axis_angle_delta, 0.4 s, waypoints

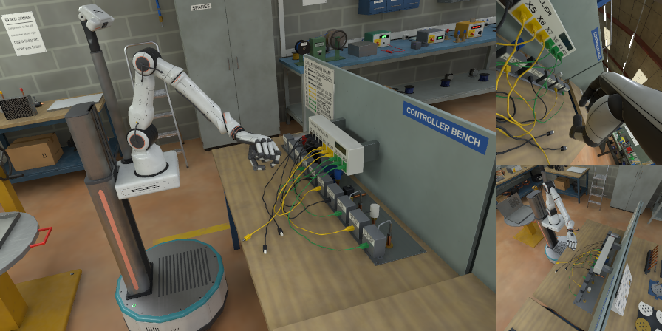R 567 -356 220, 5 -58 -81, 74 -52 43, 10, tips 24 44 155, 25 90 156, 9 61 105, -14 57 94, -31 55 85. Base. Camera 284 -1569 912, 14 87 -47, 97 -22 -11

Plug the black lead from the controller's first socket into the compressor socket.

position: -5.1 -13.5 -2.2; rotation: -0.30 0.92 0.24 12.7; gripper: 1.0; thumb: -0.1 0.0 0.0; index: 0.0 0.0 0.0; middle: 0.0 0.0 0.0; ring: 0.0 0.0 0.0; little: 0.0 0.0 0.0
base: 0.0 0.0 0.0
